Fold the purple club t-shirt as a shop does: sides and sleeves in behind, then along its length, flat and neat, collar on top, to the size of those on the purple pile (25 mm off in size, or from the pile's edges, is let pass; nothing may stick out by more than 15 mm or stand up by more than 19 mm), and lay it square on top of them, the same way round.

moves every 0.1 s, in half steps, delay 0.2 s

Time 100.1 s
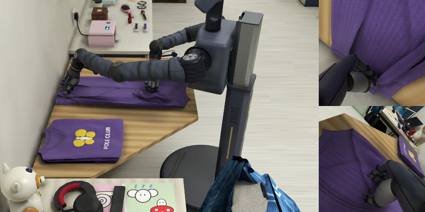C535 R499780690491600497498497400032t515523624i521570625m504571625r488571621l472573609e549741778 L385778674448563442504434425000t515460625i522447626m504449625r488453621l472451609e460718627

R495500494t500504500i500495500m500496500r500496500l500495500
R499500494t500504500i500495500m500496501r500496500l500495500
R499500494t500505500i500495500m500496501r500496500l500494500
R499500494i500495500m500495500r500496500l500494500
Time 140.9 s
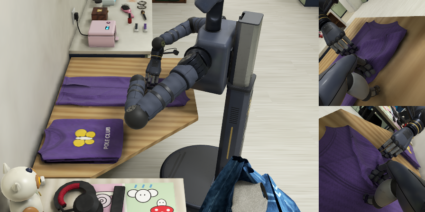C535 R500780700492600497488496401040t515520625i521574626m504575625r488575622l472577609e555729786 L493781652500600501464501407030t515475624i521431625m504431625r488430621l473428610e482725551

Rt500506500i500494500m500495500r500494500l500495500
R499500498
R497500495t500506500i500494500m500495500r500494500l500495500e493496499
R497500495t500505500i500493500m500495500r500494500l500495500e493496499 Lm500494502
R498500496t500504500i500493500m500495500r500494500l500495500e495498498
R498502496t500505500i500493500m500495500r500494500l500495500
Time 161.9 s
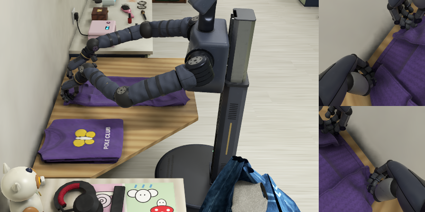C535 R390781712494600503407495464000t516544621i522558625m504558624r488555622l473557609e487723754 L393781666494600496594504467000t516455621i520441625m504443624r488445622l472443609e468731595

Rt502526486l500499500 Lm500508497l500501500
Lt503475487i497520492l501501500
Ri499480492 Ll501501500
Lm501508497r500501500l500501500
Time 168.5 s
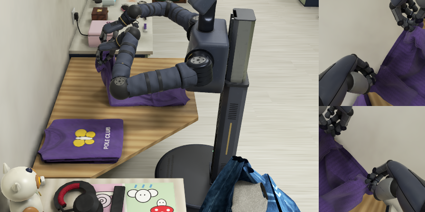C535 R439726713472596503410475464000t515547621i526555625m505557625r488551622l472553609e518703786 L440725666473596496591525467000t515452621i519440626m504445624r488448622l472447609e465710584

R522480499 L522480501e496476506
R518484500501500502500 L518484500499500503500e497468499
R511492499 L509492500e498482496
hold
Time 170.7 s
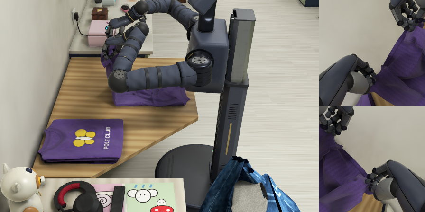C535 R445720713469595503411472464000t515547621i526555625m505557625r488551622l472553609e521701788 L445720666469595495590528467000t515452621i519440626m504445624r488448622l472447609e464705585

R496500500 L496500500 B497500500
R494498501 L494500501 B496500500
R491498500 L492500502 B495500500
R489500501 L489500501 B495500500
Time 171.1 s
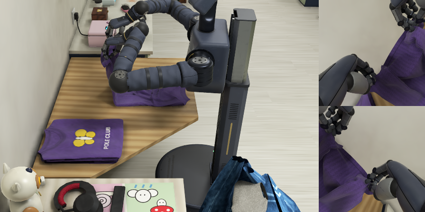C535 R445720713469595503411472464000t515547621i526555625m505557625r488551622l472553609e521701787 L445720666469595496590528467000t515452621i519440626m504445624r488448622l472447609e465705584

R487500501 L489500501 B494500500
R486500502 L487500501 B493500500
R486498502501500502500 L485498500 B492500500
R485498500 L483498501 B491500499
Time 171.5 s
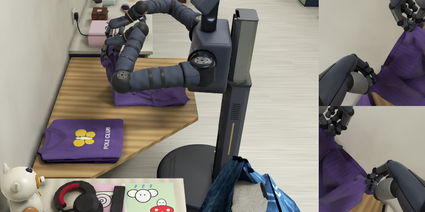C535 R444720713469595503411472464000t515547621i526555625m505557625r488551622l472553609e522702786 L445720666469595495590528467000t515452621i519440626m504445624r488448622l472447609e468705584

R482500500 L483500501 B491500499
R480500500 L481500502 B490500500
R479500503 L478500501 B489500500
R478500504 L478500501 B488500500
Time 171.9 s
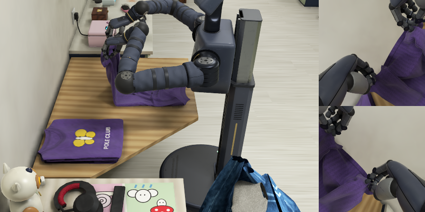C535 R444720713469595503411472464000t515547621i526555625m505557625r488551622l472553609e524702785 L445720666469595495590528467000t515452621i519440626m504445624r488448622l472447609e472705583

R478498501 L477498502 B488500500
R476498500 L474498501 B487500500
R472500502 L472500502 B487500500
R472500502 L472500502 B486500500
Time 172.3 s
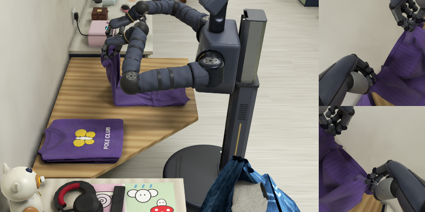C535 R444720713469595503411472464000t515547621i526555625m505557625r488551622l472553609e527702783 L445720666469595495590527467000t515452621i519440626m504445624r488448622l472447609e477706583

R472498502 L473500504 B485500500
R472498502 L472498502 B485500500
R470498503 L472498502 B485500500
R469500504e488494493 L468500502 B484500500
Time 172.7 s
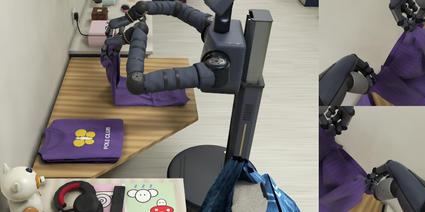C535 R445720712469595503411472464000t515547621i526555625m505557625r488551622l472553609e530703780 L445720666469595495590527467000t515452621i519440626m504445624r488448622l472447609e484706583

R469500504 L468500502 B484500500
R468498502 L470498503 B484500500
R468500502 L469500504 B483500500
R466500503 L466500503e499494503 B483500500
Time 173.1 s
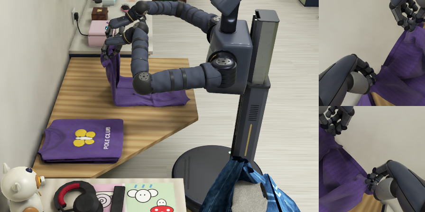C535 R444720712469595503411472464000t515547621i526555625m505557625r488551622l472553609e533702777 L445720666469595495590527467000t515452621i519440626m504445624r488448622l472447609e490706583

R468500502 L468500502e499492503 B483500499
R466498503 L466498503 B483500500
R466498503 L466498503 B482500500
R467498504 L466498503501500502500 B482500500
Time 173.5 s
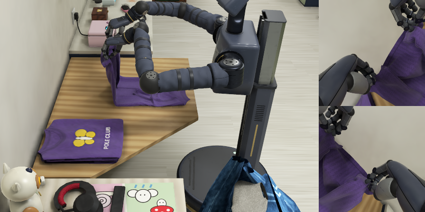C535 R444720713469595503411472464000t515547621i526555625m505557625r488551622l472553609e537702774 L445720666470595495590527467000t515452621i519440626m504445624r488448622l472447609e497705584

R468500502 L468500502 B483500500
R466500503 L466500503 B483500500
R466500503 L464500503 B483500500
R467498504 L466498503 B483500500
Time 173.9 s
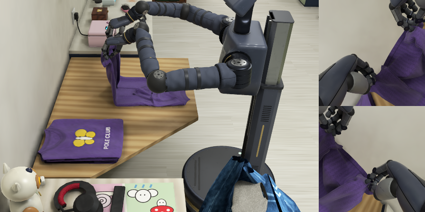C535 R444720712469595503411472464000t515547621i526555625m505557625r488551622l472553609e540703769 L445720666469595495590528467000t515452621i519440626m504445624r488448622l472447609e505705585

R468498502 L468498502 B483500500
R468500502 L468500502 B483500500
R468498502 L469500504 B483500500
R469498504 L470500503 B484500500
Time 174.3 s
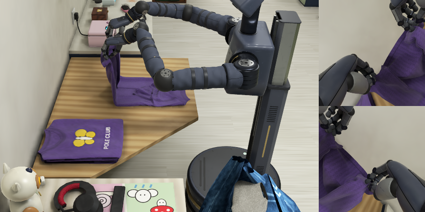C535 R445720712469595503411472464000t515547621i526555625m505557625r488551622l472553609e544703765 L445720666469595496590528467000t515452621i519440626m504445624r488448622l472447609e512704588

R470500503 L470498501 B484500500
R470500503 L470498501 B485500500
R472498502e486490484 L472500502 B485500500
R472498502 L472500502 B486500500
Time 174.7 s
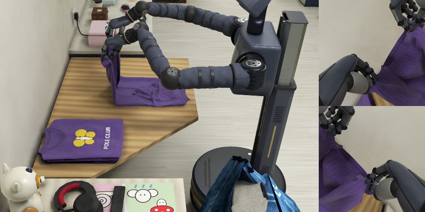C535 R445720713469595503411472464000t515547621i526555625m505557625r488551622l472553609e547702760 L445720666469595496590528467000t515452621i519440626m504445624r488448622l472447609e518704591

R473500504 L472500502 B486500500
R474500501 L475498503 B486500500
R475500503 L475498503 B487500500
R477498502 L477498502e500488513 B488500500
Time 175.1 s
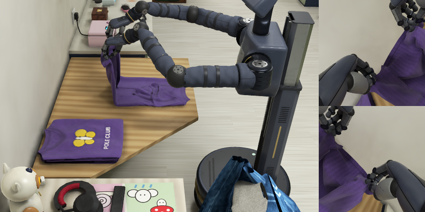C535 R445720713469595503411472464000t515547621i526555625m505557625r488551622l472553609e550701755 L446720666469595496590528467000t515452621i519440626m504445624r488448622l472447609e524703594

R477500502 L478500501 B489500500
R478500501 L480500500 B489500500
R481500502 L481500502 B490500500
R483498501 L481498502 B491500500
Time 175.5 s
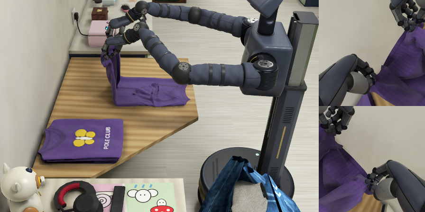C535 R445720713469595503411472464000t515547621i526555625m505557625r488551622l472553609e552700751 L446720666469595496590528467000t515452621i519440626m504445624r488448622l472447609e529701597

R483498501 L483498501 B491500500
R485500500 L485500500 B492500500
R488498499 L487500501 B493500500
R489498501 L489500501 B494500500
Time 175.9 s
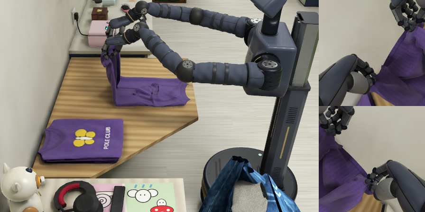C535 R445720713469595503411472464000t515547621i526555625m505557625r488551622l472553609e554700747 L446720666469595496590528467000t515452621i519440626m504445624r488448622l472447609e533700600

R489500501 L492500502 B495500500
R492500502 L492498502 B496500500
R494500501 L494498501 B496500500
R496500500 L496498500
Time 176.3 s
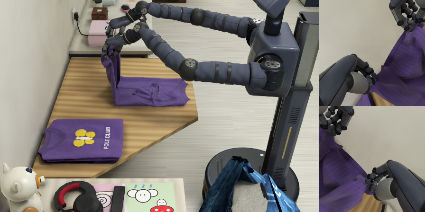C535 R445720713469595503411472464000t515547621i526555625m505557625r488551622l472553609e555699744 L446720666469595496590528467000t515452621i519440626m504445624r488448622l472447609e536700602

R497498499 L497498499 B498500500
L497500499
hold
R500500500 L500500500
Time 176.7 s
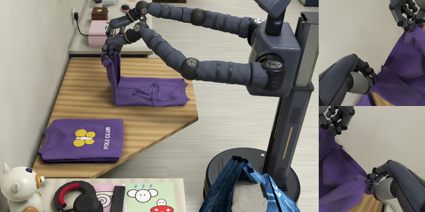C535 R445720713469595503411472464000t515547621i526555625m505557625r488551622l472553609e555699743 L446720666469595496590528467000t515452621i519440626m504445624r488448622l472447609e537699602

hold
hold
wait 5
R509490500 L507490497
R517482503501500502500 L517482494501500502500
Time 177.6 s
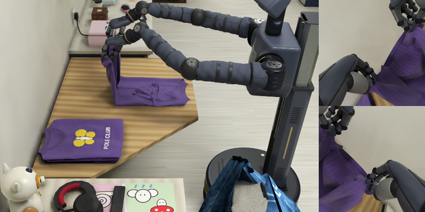C535 R445720713469595503411472464000t515547621i526555625m505557625r488551622l472553609e555699743 L446720666469595496590528467000t515452621i519440626m504445624r488448622l472447609e537699603

R522476505 L523478493
R524478504499500503500 L524480495499500503500
R526480503 L526480494
R529486504499500503500 L528484494501500502500
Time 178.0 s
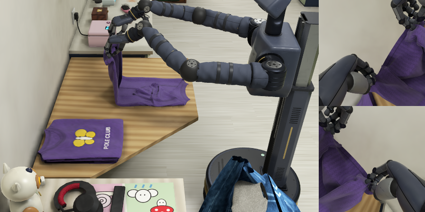C535 R449716713467594504411470464000t515547621i526555625m505557625r488551622l472553609e558699748 L450716665467594496590530467000t515452621i519440626m504445624r488448622l472447609e536699598

R533488504499500503500 L532488492501500502500
R536494505499500503500 L534494493499500503500
R537502505500500504500 L537502494500500504500
R540510506500500504500 L542510496500500504500
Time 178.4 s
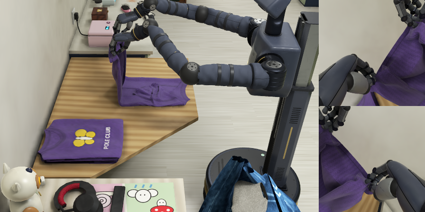C535 R456714714465594503412468464000t515547621i526555625m505557625r488551622l472553609e563699755 L457713663465594496589531467000t515452621i519440626m504445624r488448622l472447609e536700592

R543516507498498505500 L544516495500500504500
R545520506499498507500 L544520495499500507500e504516467
R546522503501500506500 L545522497499500507500e504516471
R545524501500500504500 L545524497500500504500e504518476
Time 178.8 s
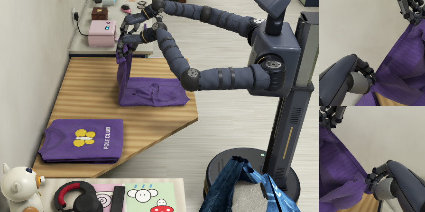C535 R465717716460592502414464464000t515547621i526555625m505557625r488551622l472553609e570703764 L465717662461592496587536467000t515452621i519440626m504445624r488448622l472447609e537704585

R542526500500500504500 L541528498499500503500e504520480
R540524501500500504500 L539526499499500503500e504516480
R540528501499500503500e534514526 L540526501500500504500
R540528501499500503500e533508524 L540528501500500504500
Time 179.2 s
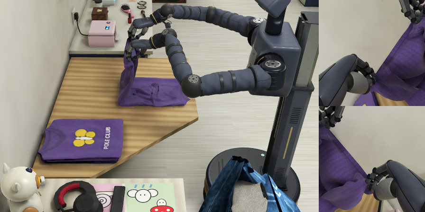C535 R474722716457590503415461464000t515547621i526555625m505557625r488551622l472553609e578707770 L475722662458590496586539467000t515452621i519440626m504445624r488448622l472447609e538708580

R540530501500500504500 L539530499
R538532500 L539532497499500503500
R535532499501500502500 L536532501500500504500
R533532500500500504500 L536534501500500504500
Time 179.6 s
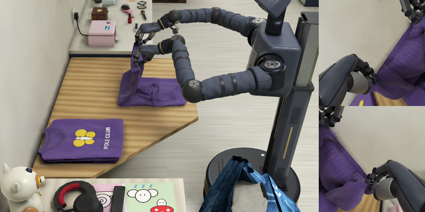C535 R482729716454589503416458464000t515548621i526555625m505557625r488551622l472553609e585710775 L483728662455589496585542467000t515452621i519440626m504445624r488448622l472447609e539712577

R533532500 L533534500
R531532501499500503500 L530532499499500503500
R529534500501500502500 L529532500499500503500
R527534501501500502500 L527532501499500503500
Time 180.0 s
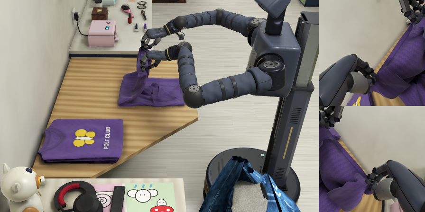C535 R489736716452588502418456465000t515548621i526555625m505557625r488551622l472553609e591713778 L490736662452588496584544467000t515452621i519440626m504445624r488448622l472447609e540717576

R524530500500500504500 L524530500499500503500
R522528501 L522530501499500503500e504514498
R520528500501500502500 L521528501499500503500e504514498
R519526498501500502500 L518526500501500502500e504512498
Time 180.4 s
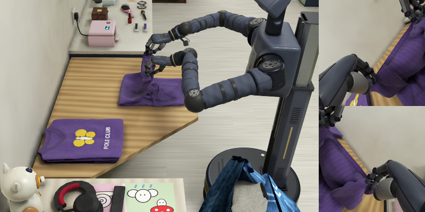C535 R495742716450586503419454464000t515548621i526555625m505557625r488551622l472553609e596716780 L496742662450587495583546467000t515452621i519440626m504445624r488448622l472447609e541721575

R517524499 L518524500501500502500
R513520499499500503500 L513520500
R507512501 L509512500
hold
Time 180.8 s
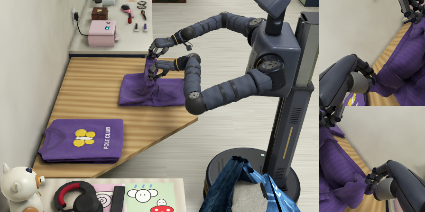C535 R498748716448586503420452464000t515548621i526555625m505557625r488551622l472553609e599719781 L499748662449586495582547467000t515452621i519440626m504445624r488448622l472447609e542724575

R502500499
hold
L500498500501500502500
hold
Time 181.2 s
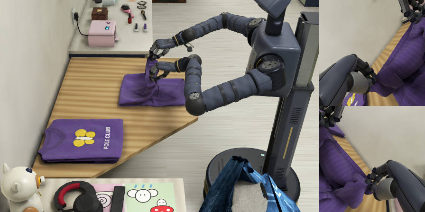C535 R499748716448585503420452465000t515548621i526555625m505557625r488551622l472553609e600719781 L500748662449586495582547467000t515452621i519440626m504445624r488448622l472447609e542725575

L500500500
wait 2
R504502500 L504504500
R509508500 L510508502
R515512500501500502500 L517512503499500503500
